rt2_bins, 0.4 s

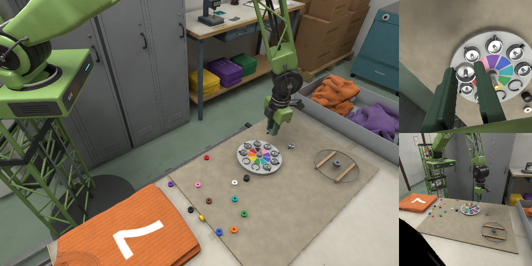R 900 -91 98, 0 0 -100, 27 -96 0, 24. Base. Camera 580 -760 741, 4 73 -68, 100 -6 -1

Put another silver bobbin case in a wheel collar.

0 65 81 118 129 128 150 212 128 128 128
